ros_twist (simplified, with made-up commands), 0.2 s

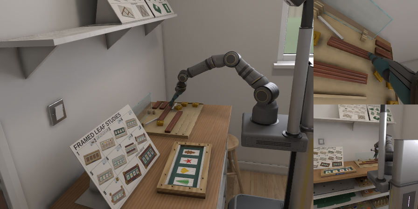R 575 -111 69, -30 17 -94, 81 -48 -34, 25, tips 47 87 62, 23 121 82, 4 129 86. Base. Camera 177 1415 702, 32 -88 -36, -95 -31 -7

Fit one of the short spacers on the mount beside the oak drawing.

twist: {linear: {x: 0.001, y: -0.001, z: -0.026}, angular: {x: 0.00, y: 0.00, z: 0.00}}
gripper: {position: 0.025}
thumb: {thumb_x: 0.000, thumb_y: 0.000, thumb_z: 0.000}
index: {index_x: 0.000, index_y: 0.000, index_z: 0.000}
middle: {middle_x: 0.000, middle_y: 0.000, middle_z: 0.000}
cmd_vel: {linear: {x: 0.000, y: 0.000}, angular: {z: 0.00}}
